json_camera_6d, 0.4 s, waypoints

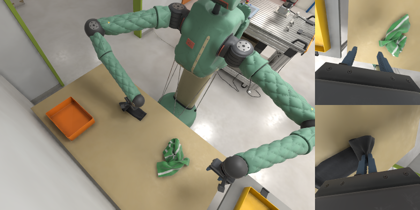R -226 -14 1221, -48 6 87, -53 -81 -24, 6. L 290 351 825, -11 50 86, -74 -62 26, 60. Base. Camera 1924, 10 -50 -86
{"right": {"position": [-0.226, -0.014, 1.221], "rotation": [-0.697, 0.578, -0.425, -0.531, -0.814, -0.235], "gripper": 0.006}, "left": {"position": [0.290, 0.351, 0.825], "rotation": [-0.660, 0.612, -0.435, -0.744, -0.615, 0.262], "gripper": 0.060}, "base": [0.000, 0.000, 0.000]}

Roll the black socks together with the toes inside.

{"right": {"position": [-0.215, 0.016, 1.234], "rotation": [-0.582, 0.671, -0.459, -0.537, -0.741, -0.402], "gripper": 0.040}, "left": {"position": [0.290, 0.351, 0.825], "rotation": [-0.660, 0.612, -0.436, -0.744, -0.615, 0.262], "gripper": 0.060}, "base": [0.000, 0.000, 0.000]}
